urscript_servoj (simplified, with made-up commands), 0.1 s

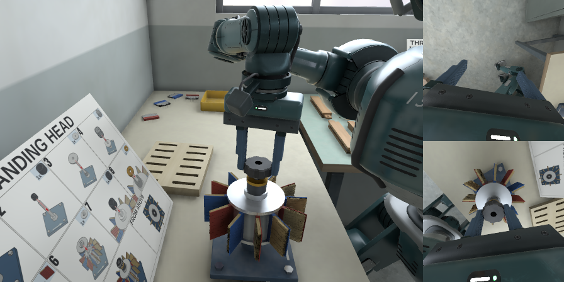R joints 105 13 -79 104 -72 100 -151, 343 15 191, 0 0 -100, 91 -43 0, 45. L joints 140 25 66 116 50 70 94, -4 561 175, -1 0 -100, 84 -54 -1, 110. Torso joints 284. Base. Camera 472 428 449, -11 -88 -45, -99 12 0
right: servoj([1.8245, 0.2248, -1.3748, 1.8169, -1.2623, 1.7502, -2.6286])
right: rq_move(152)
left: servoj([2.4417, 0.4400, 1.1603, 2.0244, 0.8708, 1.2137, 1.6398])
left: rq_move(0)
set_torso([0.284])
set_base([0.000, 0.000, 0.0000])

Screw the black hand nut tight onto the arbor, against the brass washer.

right: servoj([1.8390, 0.2274, -1.3897, 1.8168, -1.2517, 1.7359, -2.4326])
right: rq_move(177)
set_base([0.000, 0.000, -0.0001])
